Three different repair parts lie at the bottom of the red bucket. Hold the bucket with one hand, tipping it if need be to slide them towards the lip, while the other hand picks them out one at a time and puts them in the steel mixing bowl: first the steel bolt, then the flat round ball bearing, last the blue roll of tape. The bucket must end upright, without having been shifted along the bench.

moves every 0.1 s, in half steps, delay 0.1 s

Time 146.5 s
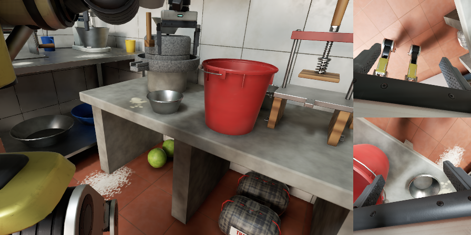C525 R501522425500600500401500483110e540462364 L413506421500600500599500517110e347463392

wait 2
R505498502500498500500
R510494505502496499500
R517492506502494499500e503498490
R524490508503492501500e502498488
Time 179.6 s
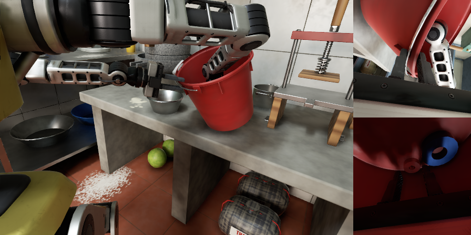C525 R549589428528595488588469463038e541500373 L507546420595519525519402502021e386531386

hold
R502502499500504500496
R504506500500508500500
R504508500503510501500
R505510502503508501500
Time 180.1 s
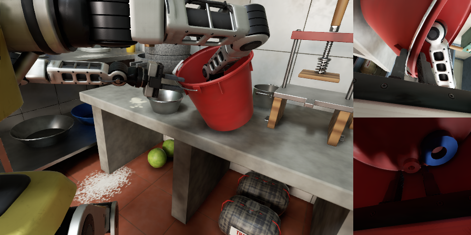C525 R550589428528595487586470460034e541500373 L507546420595519525519402502021e386531386

R501508504
R498506505503502501500
R499504503503502501500
R503506501500502500500
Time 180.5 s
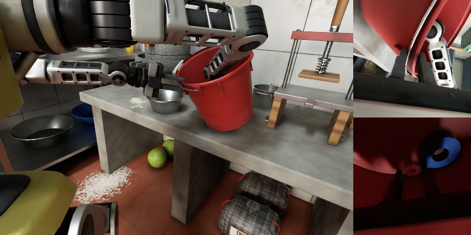C525 R550591429526596488585471456034e541500374 L507546420595519525519402502021e386531386

hold
hold
hold
R500500500500500500466
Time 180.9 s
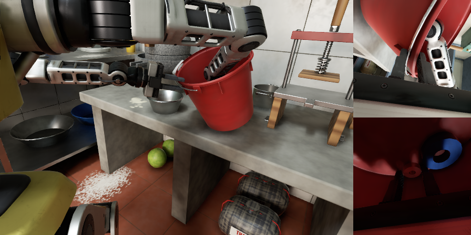C525 R550592429527596488585471456034e540501375 L507546420595519525519402502021e386531386

hold
hold
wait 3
R491484499
R478462500501500502500
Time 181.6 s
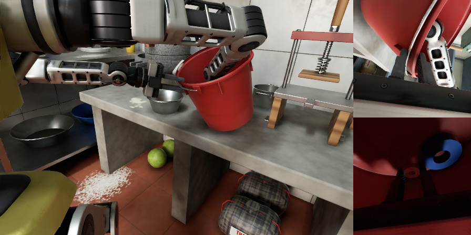C525 R550591429527596488585471456028e541500374 L507546420595519525519402502021e386531386

R462434506503498503500
R446416510503498503500
R438410516502498506500
R438410518503496507500
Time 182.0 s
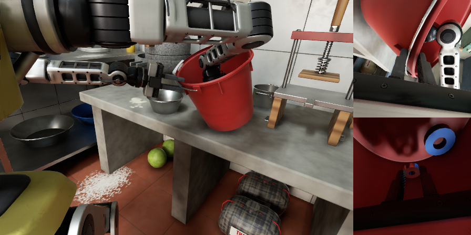C525 R541576430525596490586474456028e543498370 L507546420595519525519402502021e386531386

R442410521503496507500e498480505 Le500500500
R446406521502496506500
R449404522500496506500
R455402522500496506500
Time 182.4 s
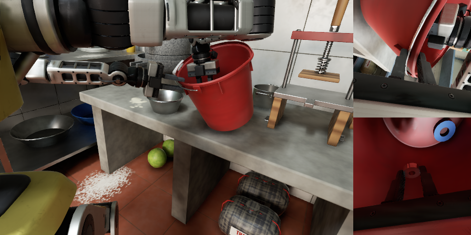C525 R528556435520598493588479458028e542493372 L507546420595519525519402502021e386531386

R459400522498498505500
R463400525498498505500
R464400529498498507500
R467402537501496508500e472456537
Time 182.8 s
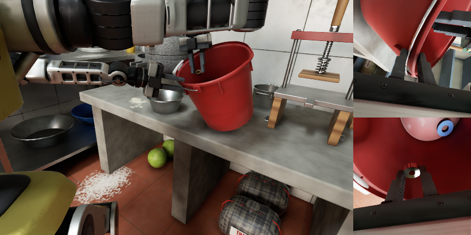C525 R520534440516598493590482460028e538488379 L507546420595519525519402502021e386531386

R467414554506496510500e466458544
R468428573510496513500e459466548
R471460591515494516500e455474550
R477490606521494515500
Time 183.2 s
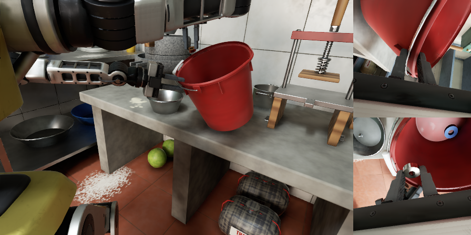C525 R512517453507600498592493463028e529480389 L507546420595519525519402502020e386531386

R476524604524496512500
R473554595522496506500
R468576577520496501500
R464588561516498496500
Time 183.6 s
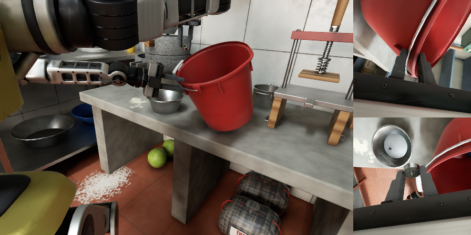C525 R507523473499599513594505466028e521483398 L507546420595519525519402502020e386531386

R462596545512500491500e479530523
R460600535509500490500e475526525
R462602528508500488500
R466604524506502489500
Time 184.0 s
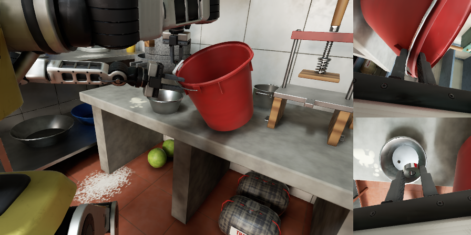C525 R498544483505598520594502466028e515489403 L507546419595519525519402502020e386531386

R469604521505502490500
R471606520505500490500
R475606518503500492500
R482606515504500494500e457548521
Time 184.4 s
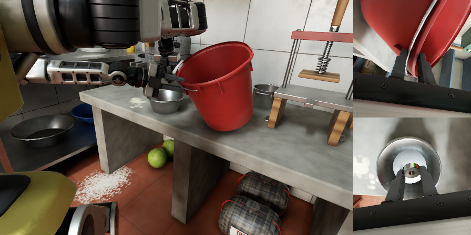C525 R491566487513596523594495466028e507500409 L507546420595519525519402502020e386531386

R490594513502500495500
R494580511
R497560508501500497500
R500542504
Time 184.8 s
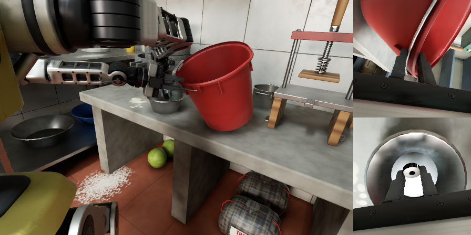C525 R489586490516596524594493465028e498509411 L507546420595519525519402502020e386531386

R501522502
hold
hold
hold
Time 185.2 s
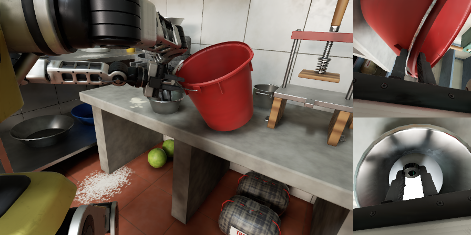C525 R489590490517596525594493465028e497511412 L507546420595519525519402502020e386531386

R501512502
R501524502
R501522502
R501510502500500500513
hold
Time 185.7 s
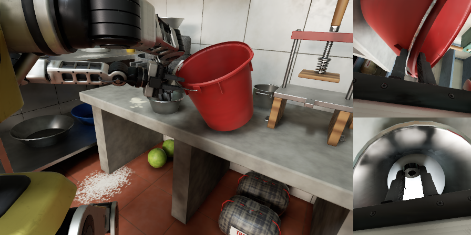C525 R489593491517596524594493465028e494514412 L507546420595519525519402502020e386531386

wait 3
R500500500
hold
hold
R499474498
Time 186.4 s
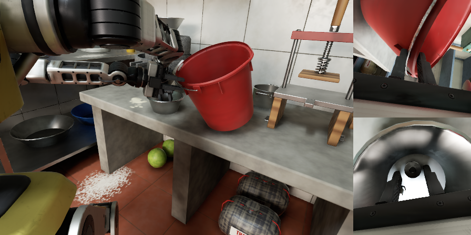C525 R489593491517596524594493465041e494514412 L507546420595519525519402502020e386531386

R498444494
R501416491e545440493
R501404487497498499500e540434493
R503396481494498496500
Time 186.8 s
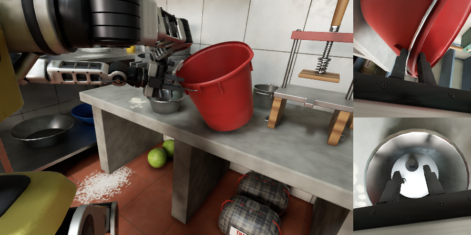C525 R489577489517595524594492466041e502503411 L507546420595519525519402502020e386531386

R506394478493496494500
R508394477493496494500
R512396476491494493508
R515396473488494492500
